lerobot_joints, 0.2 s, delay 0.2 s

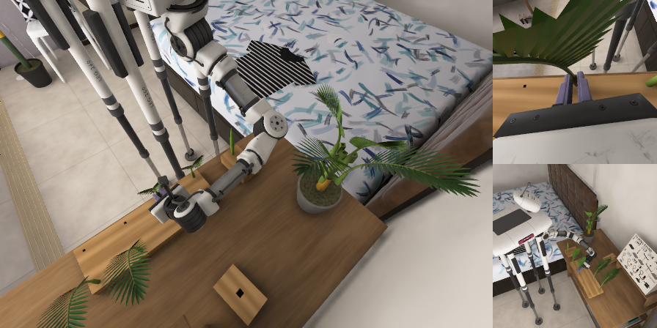R joints 3 62 92 99 -116 -88 87, 330 -383 68, -81 12 -58, 15 99 -1, 11. Torso joints 674. Base. Camera 719 -505 754, -25 46 -85, 86 50 2
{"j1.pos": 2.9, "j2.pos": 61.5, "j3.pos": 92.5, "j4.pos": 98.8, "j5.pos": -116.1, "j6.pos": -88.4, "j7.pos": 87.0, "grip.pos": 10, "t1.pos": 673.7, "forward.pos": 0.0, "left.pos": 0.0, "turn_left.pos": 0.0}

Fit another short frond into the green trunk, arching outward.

{"j1.pos": 0.6, "j2.pos": 65.8, "j3.pos": 86.7, "j4.pos": 103.8, "j5.pos": -121.2, "j6.pos": -87.6, "j7.pos": 78.5, "grip.pos": 0, "t1.pos": 674.3, "forward.pos": 0.1, "left.pos": -0.2, "turn_left.pos": 0.0}
